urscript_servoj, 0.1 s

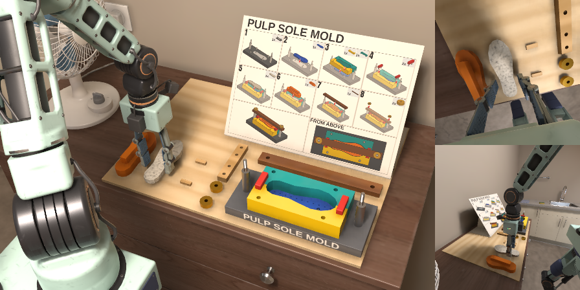R joints -41 31 -32 123 29 34 -10, 414 94 48, -1 0 -100, -4 -100 0, 54. Torso joints 412. Base. Camera -317 -475 896, 65 36 -67, 42 -90 -8
servoj([-0.7186, 0.5333, -0.5586, 2.1496, 0.5033, 0.5968, -0.1674])
rq_move(155)
set_torso([0.412])
set_base([0.000, 0.000, 0.0000])

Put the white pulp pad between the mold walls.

rq_move(195)
